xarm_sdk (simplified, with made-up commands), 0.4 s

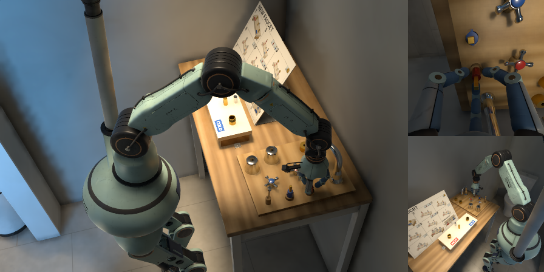R 489 -220 57, -1 0 -100, 62 79 0, 29, tips 0 -23 147, 19 11 147, -19 11 147. Base. Camera 14 -988 1323, 12 65 -75, 96 -28 -9
arm.set_servo_cartesian([489.0, -220.1, 56.6, -179.8, -0.4, 141.9])
arm.set_gripper_position(171)
arm.move_thumb(0.0, -22.9, 146.9)
arm.move_index(19.2, 11.1, 146.5)
arm.move_middle(-19.0, 10.8, 147.0)
base.move(0.0, 0.0, 0.0)

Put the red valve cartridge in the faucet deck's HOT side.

arm.set_servo_cartesian([489.3, -219.6, 55.8, -179.9, -0.3, 142.0])
arm.set_gripper_position(138)
arm.move_thumb(0.0, -16.9, 146.9)
arm.move_index(15.2, 9.2, 146.5)
arm.move_middle(-14.0, 7.8, 147.0)
base.move(-0.1, 0.0, 0.0)
